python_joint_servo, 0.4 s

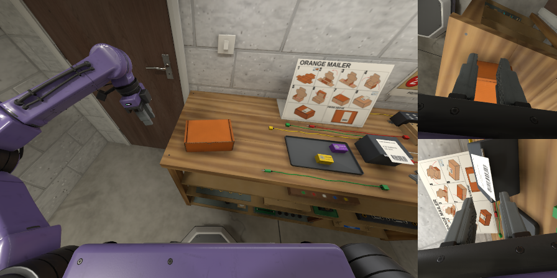R joints 142 144 74 94 -65 -66 -120, 325 -734 107, 93 -15 -35, -34 6 -94, 34. L joints 107 54 89 96 -34 -117 -5, 518 230 183, 0 -14 -99, 100 4 0, 28. Torso joints 709. Base. Head 0 52. Camera 125 0 558, 61 0 -79, 0 -100 0
right.servo_j([2.477, 2.509, 1.290, 1.649, -1.127, -1.146, -2.102])
right.gripper.move(0.034)
left.servo_j([1.860, 0.935, 1.548, 1.671, -0.593, -2.043, -0.080])
left.gripper.move(0.028)
torso.move(0.709)
base.move(0.000, 0.000, 0.000)
head.move(-0.001, 0.909)

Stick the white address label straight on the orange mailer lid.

right.servo_j([2.513, 2.391, 1.153, 1.516, -1.133, -1.013, -2.180])
left.servo_j([1.861, 0.936, 1.548, 1.672, -0.592, -2.045, -0.080])
head.move(0.001, 0.907)
